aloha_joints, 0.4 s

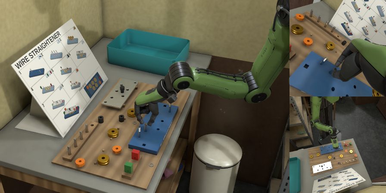R joints -2 20 117 -83 35, 455 -289 69, 0 0 -100, 88 -48 0, 4, tips 15 33 124, 16 60 125, 6 44 63, -10 42 56. Torso joints 757. Base. Camera 621 657 808, -14 -82 -55, -99 15 2
[-0.041, 0.353, 2.036, -1.442, 0.611, 0.04, 0.015, 0.033, 0.124, 0.016, 0.060, 0.125, 0.006, 0.044, 0.063, -0.010, 0.042, 0.056, 0.757, 0.000, 0.000, 0.000]

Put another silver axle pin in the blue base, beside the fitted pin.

[0.169, 0.324, 1.877, -1.486, 0.553, 0.09, 0.015, 0.030, 0.124, 0.015, 0.064, 0.125, 0.006, 0.043, 0.070, -0.010, 0.040, 0.065, 0.757, 0.000, 0.000, 0.001]
